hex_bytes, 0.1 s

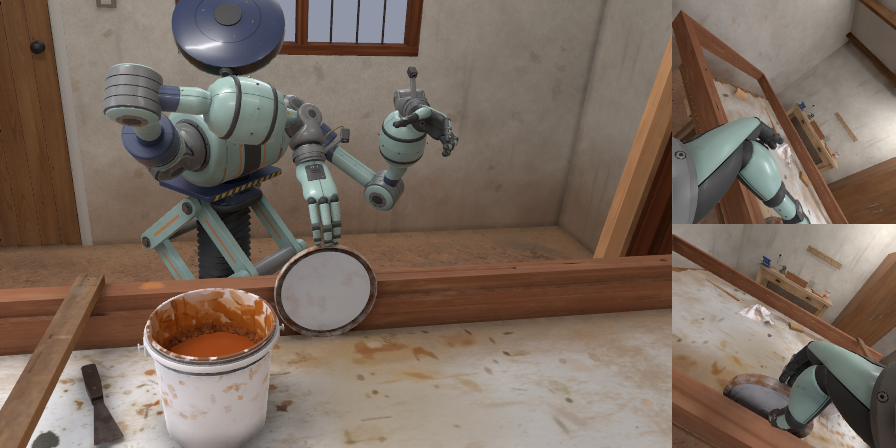R 10 500 1063, 13 99 -3, 19 -6 -98, 42, tips 15 19 125, 21 74 125, 4 78 126, -13 74 122. L 204 358 1285, -45 9 -89, -89 -17 43, 96, tips 15 12 123, 21 -106 124, 4 -106 125, -13 -107 122. Camera 719, 2 41 91, 100 -4 0

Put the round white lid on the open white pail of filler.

7F28427F780C7F1800A6A8018168008007E88008007E38018007E1800800800800800800800000800800800800800800800800800800800800
